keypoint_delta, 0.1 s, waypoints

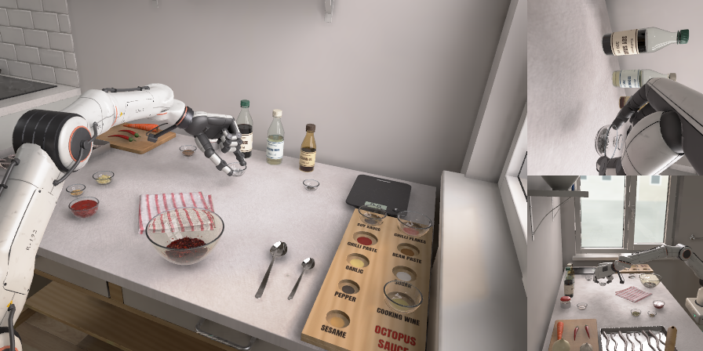R -64 494 1084, 63 71 -32, 46 -1 89, 34, tips 21 29 177, 21 105 178, 9 64 89, -14 59 80, -31 59 72. Base. Camera 568, 2 44 90, 100 -5 0

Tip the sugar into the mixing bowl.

R500499499508499514493499486t501512498i501488498m500501499r500501500l500500500 B500500500
